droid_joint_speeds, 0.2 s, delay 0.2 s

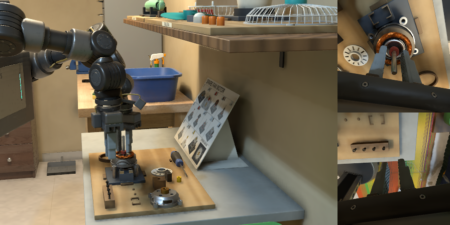R joints 126 29 -132 88 -68 32 -66, 578 -316 181, 0 0 -100, 50 -87 0, 18. L joints 112 -12 -115 71 -68 30 -114, 544 -51 113, 0 0 -100, -95 31 0, 27. Torso joints 654. Base. Camera 915 -1448 558, -15 96 -22, 99 15 -1

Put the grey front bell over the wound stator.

[-0.01, -0.01, -0.01, -0.03, 0.00, 0.01, -0.02, 0.84, 0.21, -0.03, 0.00, -0.13, -0.11, 0.26, -0.13, 0.76, -0.001, 0.000, 0.000, 0.00]
